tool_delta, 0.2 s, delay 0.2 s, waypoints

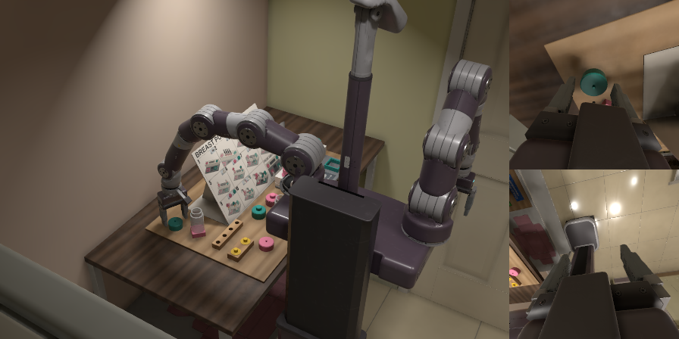R 588 1110 1365, 0 100 0, 85 0 -52, 94. L -287 1352 1588, 0 100 0, 85 0 53, 68. Base. Camera 2250, 0 58 81, 100 0 0

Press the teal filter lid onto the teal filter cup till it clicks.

R500500500 L500500515500500500500 B500500500
